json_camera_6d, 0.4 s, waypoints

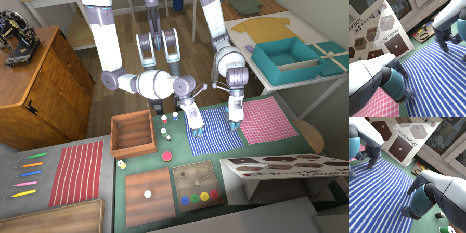R 107 72 820, 8 56 82, 22 80 -56, 26, tips 21 26 153, 22 91 154, 9 54 93. L 287 41 825, 7 56 82, -11 -82 57, 25, tips 22 -26 153, 22 -90 155, 9 -54 93. Base. Camera 745, -7 -56 -83
{"right": {"position": [0.107, 0.072, 0.820], "rotation": [0.972, -0.228, 0.062, 0.223, 0.797, -0.562], "gripper": 0.026, "thumb": [0.021, 0.026, 0.153], "index": [0.022, 0.091, 0.154], "middle": [0.009, 0.054, 0.093]}, "left": {"position": [0.287, 0.041, 0.825], "rotation": [-0.992, 0.129, 0.001, -0.105, -0.816, 0.568], "gripper": 0.025, "thumb": [0.022, -0.026, 0.153], "index": [0.022, -0.090, 0.155], "middle": [0.009, -0.054, 0.093]}, "base": [0.000, 0.000, 0.000]}

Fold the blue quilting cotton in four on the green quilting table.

{"right": {"position": [0.107, 0.075, 0.823], "rotation": [0.972, -0.224, 0.066, 0.221, 0.796, -0.563], "gripper": 0.014, "thumb": [0.022, 0.037, 0.152], "index": [0.023, 0.082, 0.153], "middle": [0.009, 0.054, 0.090]}, "left": {"position": [0.288, 0.044, 0.829], "rotation": [-0.992, 0.127, 0.002, -0.104, -0.823, 0.559], "gripper": 0.013, "thumb": [0.022, -0.036, 0.152], "index": [0.023, -0.080, 0.153], "middle": [0.009, -0.054, 0.089]}, "base": [0.000, 0.000, 0.000]}
